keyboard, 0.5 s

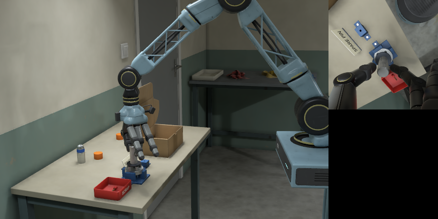R -133 516 1462, 0 100 0, 52 0 -85, 34, tips 0 -30 176, 30 123 159, 0 28 178, -30 125 157. Camera 641, -1 24 97, 100 3 0

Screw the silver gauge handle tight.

> r1 q39 x14 thumb 0 8 0 middle 0 -8 0
